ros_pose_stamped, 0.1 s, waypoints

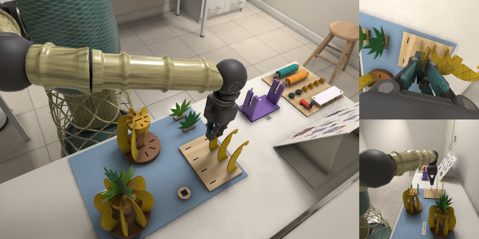R 650 361 129, 0 0 -100, 99 17 0, 2. Camera 1047 52 760, -59 27 -76, 36 93 5
pose: {position: {x: 0.6501, y: 0.3614, z: 0.1294}, orientation: {x: 0.643, y: 0.766, z: -0.001, w: 0.002}}
gripper: {position: 0.0023}

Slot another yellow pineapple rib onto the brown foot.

pose: {position: {x: 0.6494, y: 0.3594, z: 0.1501}, orientation: {x: 0.643, y: 0.766, z: 0.000, w: 0.002}}
gripper: {position: 0.0000}
